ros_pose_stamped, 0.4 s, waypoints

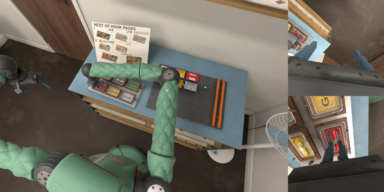R 630 258 30, 0 -1 -100, -98 22 0, 16. L 445 470 291, 0 0 -100, -34 94 0, 110. Base. Camera 214 -148 1000, 37 5 -93, 17 -99 2
right_pose: {position: {x: 0.6301, y: 0.2580, z: 0.0297}, orientation: {x: 0.626, y: -0.780, z: 0.003, w: 0.004}}
right_gripper: {position: 0.0157}
left_pose: {position: {x: 0.4449, y: 0.4701, z: 0.2909}, orientation: {x: -0.171, y: 0.985, z: -0.001, w: 0.001}}
left_gripper: {position: 0.1100}
base: {forward: 0.0000, left: 0.0000, turn_left: 0.000}

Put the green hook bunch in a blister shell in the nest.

right_pose: {position: {x: 0.6322, y: 0.2397, z: 0.0806}, orientation: {x: 0.612, y: -0.791, z: 0.004, w: -0.002}}
left_pose: {position: {x: 0.4451, y: 0.4706, z: 0.2905}, orientation: {x: -0.171, y: 0.985, z: -0.001, w: 0.001}}
